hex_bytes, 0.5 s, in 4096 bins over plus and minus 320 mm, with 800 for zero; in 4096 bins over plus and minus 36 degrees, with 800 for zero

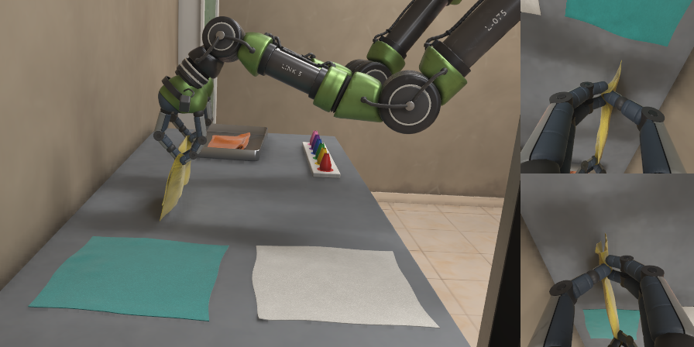R -147 259 1169, -4 100 -1, 100 4 -1, 0, tips 0 -4 140, 12 6 144, -12 6 144. L -142 257 976, -4 100 0, -100 -4 -8, 0, tips 0 4 141, 12 -7 144, -12 -7 144. Base. Camera 397, 1 28 96, 100 -5 0

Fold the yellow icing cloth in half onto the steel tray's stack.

7DB79C7428A680D80EFFF80080080080080080080080080081A86774975E7F77FFFFF800800800800800800800800800800800800
